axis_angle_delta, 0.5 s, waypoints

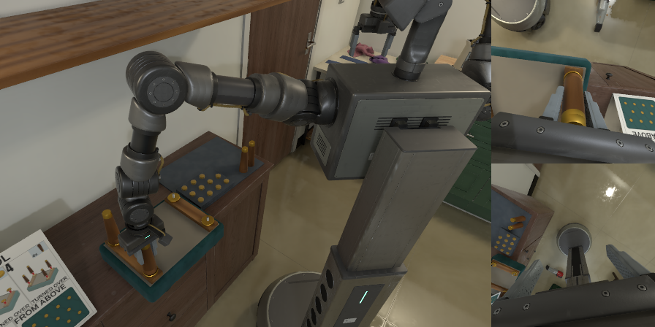R 380 -69 581, 0 0 -100, 0 -100 0, 110. L -91 680 173, 0 0 -100, -63 78 0, 32. Base. Camera -652 525 970, 76 -14 -64, -14 -99 6

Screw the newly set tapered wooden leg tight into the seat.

right position: 0.0 -0.1 0.0; rotation: 0.70 0.71 0.00 0.1
left position: 0.0 -0.1 0.1; rotation: 0.00 0.00 -1.00 65.1; gripper: 0.0
base: 0.0 0.0 0.0
